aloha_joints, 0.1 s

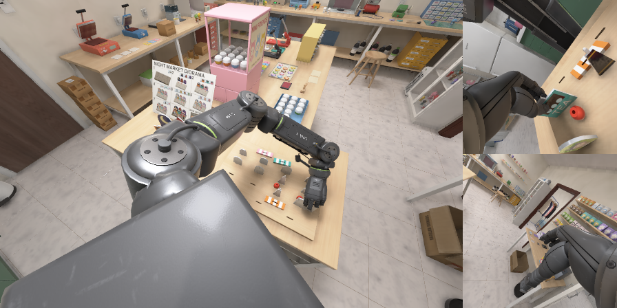R joints 12 102 15 123 78 -58 44, 481 -351 1312, 38 0 -92, 92 0 38, 81, tips 13 -10 103, 18 89 104, 3 90 105, -11 90 102, -24 88 86. L joints 72 32 -101 79 -52 69 55, 441 67 902, 5 -31 -95, 88 47 -10, 8, tips 13 -29 105, 20 -49 106, 6 -50 106, -8 -34 55, -18 -33 50. Torso joints 813. Base. Head 57 54. Camera 94 60 1474, 32 50 -80, 84 -55 0
[1.257, 0.552, -1.762, 1.376, -0.915, 1.196, 0.951, 0.10, 0.013, -0.029, 0.105, 0.020, -0.049, 0.106, 0.006, -0.050, 0.106, -0.008, -0.034, 0.055, -0.018, -0.033, 0.050, 0.208, 1.789, 0.263, 2.150, 1.357, -1.008, 0.762, 1.00, 0.013, -0.010, 0.103, 0.018, 0.089, 0.104, 0.003, 0.090, 0.105, -0.011, 0.090, 0.102, -0.024, 0.088, 0.086, 0.813, 0.000, 0.000, 0.000, 0.994, 0.935]

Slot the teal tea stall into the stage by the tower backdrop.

[1.247, 0.547, -1.764, 1.366, -0.920, 1.190, 0.943, 0.00, 0.013, -0.035, 0.104, 0.020, -0.042, 0.105, 0.006, -0.044, 0.105, -0.008, -0.034, 0.055, -0.018, -0.033, 0.050, 0.208, 1.788, 0.263, 2.150, 1.357, -1.008, 0.762, 1.00, 0.013, -0.010, 0.103, 0.018, 0.089, 0.104, 0.003, 0.090, 0.105, -0.011, 0.090, 0.102, -0.024, 0.088, 0.086, 0.813, 0.000, 0.000, 0.000, 0.991, 0.935]
